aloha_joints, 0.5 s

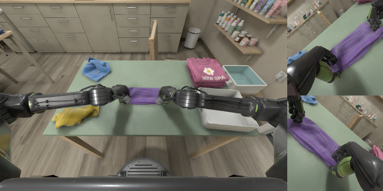R joints 67 48 -89 125 26 -65 78, 453 -103 21, 11 12 -99, 97 20 13, 26, tips 15 26 125, 21 67 125, 4 68 125, -12 68 122, -28 70 109. L joints 71 48 -92 123 29 -61 77, 460 99 23, 10 -13 -99, -96 24 -13, 27, tips 15 -25 124, 21 -67 125, 4 -68 125, -13 -68 122, -28 -70 109. Torso joints 360. Base. Head 0 52. Camera 97 0 522, 62 0 -79, 0 -100 0
[1.238, 0.837, -1.612, 2.138, 0.502, -1.064, 1.342, 0.28, 0.015, -0.025, 0.124, 0.021, -0.067, 0.125, 0.004, -0.068, 0.125, -0.013, -0.068, 0.122, -0.028, -0.070, 0.109, 1.169, 0.843, -1.553, 2.174, 0.459, -1.135, 1.362, 0.27, 0.015, 0.026, 0.125, 0.021, 0.067, 0.125, 0.004, 0.068, 0.125, -0.012, 0.068, 0.122, -0.028, 0.070, 0.109, 0.360, 0.000, 0.000, 0.000, -0.001, 0.906]

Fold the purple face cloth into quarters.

[1.337, 0.887, -1.600, 2.198, 0.629, -1.064, 1.288, 0.30, 0.015, -0.025, 0.125, 0.021, -0.069, 0.125, 0.004, -0.069, 0.125, -0.013, -0.070, 0.122, -0.028, -0.070, 0.109, 1.272, 0.881, -1.536, 2.237, 0.587, -1.158, 1.320, 0.30, 0.015, 0.025, 0.124, 0.021, 0.069, 0.125, 0.004, 0.068, 0.126, -0.012, 0.069, 0.122, -0.028, 0.071, 0.109, 0.360, 0.000, 0.000, 0.000, -0.002, 0.906]
